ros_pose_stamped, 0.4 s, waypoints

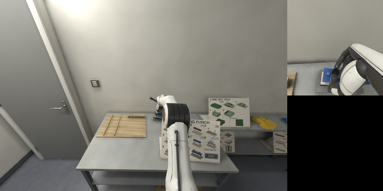R 813 -260 102, 19 17 -97, 66 -75 0, 9, tips 25 44 153, 25 88 157, 9 62 102, -14 57 92, -30 55 83. Base. Camera 31 130 756, 85 -24 -46, -27 -96 0
pose: {position: {x: 0.8133, y: -0.2599, z: 0.1024}, orientation: {x: -0.929, y: -0.349, z: -0.119, w: 0.045}}
gripper: {position: 0.0094}
thumb: {thumb_x: 0.0246, thumb_y: 0.0444, thumb_z: 0.1531}
index: {index_x: 0.0252, index_y: 0.0883, index_z: 0.1568}
middle: {middle_x: 0.0088, middle_y: 0.0617, middle_z: 0.1024}
ring: {ring_x: -0.0139, ring_y: 0.0571, ring_z: 0.0917}
little: {little_x: -0.0303, little_y: 0.0555, little_z: 0.0825}
base: {forward: 0.0000, left: 0.0000, turn_left: 0.000}

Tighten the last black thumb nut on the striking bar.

pose: {position: {x: 0.8133, y: -0.2563, z: 0.1021}, orientation: {x: -0.929, y: -0.348, z: -0.119, w: 0.045}}
gripper: {position: 0.0000}
thumb: {thumb_x: 0.0267, thumb_y: 0.0628, thumb_z: 0.1468}
index: {index_x: 0.0292, index_y: 0.0667, index_z: 0.1459}
middle: {middle_x: 0.0088, middle_y: 0.0617, middle_z: 0.0953}
ring: {ring_x: -0.0138, ring_y: 0.0580, ring_z: 0.0851}
little: {little_x: -0.0291, little_y: 0.0568, little_z: 0.0771}
base: {forward: -0.0002, left: -0.0001, turn_left: 0.000}
